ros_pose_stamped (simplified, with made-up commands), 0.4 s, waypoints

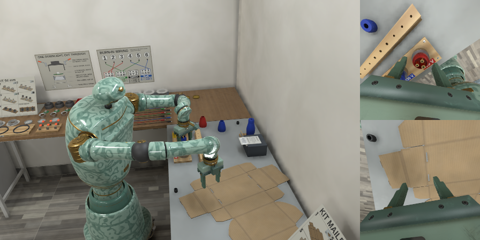R 682 -117 110, 0 0 -100, 68 73 0, 66. L 463 171 103, 0 0 -100, -54 -84 0, 65. Base. Camera 941 -1133 1045, -31 81 -49, 94 32 -6
right_pose: {position: {x: 0.6819, y: -0.1169, z: 0.1097}, orientation: {x: -0.365, y: -0.931, z: 0.000, w: 0.000}}
right_gripper: {position: 0.0662}
left_pose: {position: {x: 0.4626, y: 0.1711, z: 0.1034}, orientation: {x: -0.960, y: 0.280, z: 0.001, w: 0.000}}
left_gripper: {position: 0.0649}
base: {forward: 0.0000, left: 0.0000, turn_left: 0.000}

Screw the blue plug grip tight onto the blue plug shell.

right_pose: {position: {x: 0.6817, y: -0.1169, z: 0.1098}, orientation: {x: -0.365, y: -0.931, z: 0.000, w: 0.000}}
left_pose: {position: {x: 0.4929, y: 0.2459, z: 0.1206}, orientation: {x: -0.999, y: 0.032, z: 0.004, w: -0.002}}
base: {forward: -0.0002, left: 0.0000, turn_left: 0.000}
